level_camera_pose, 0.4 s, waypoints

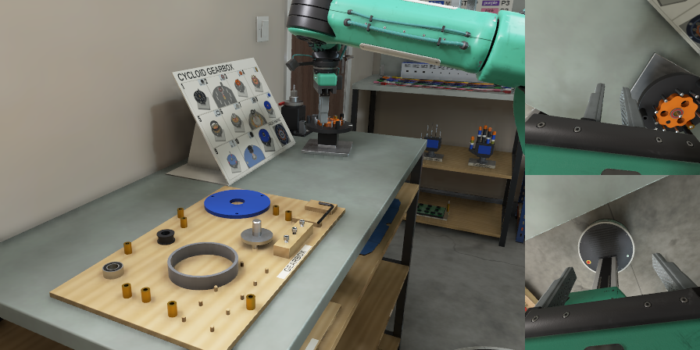R 499 26 1220, -1 100 -1, 62 1 78, 110. L 165 273 1242, 0 100 0, -1 0 100, 23. Base. Camera 403, 0 33 94, 100 0 0
R625506555499600499562501578110 L541568561500600500499500600023 B500500500

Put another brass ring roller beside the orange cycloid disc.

L528573525500600500491500600023
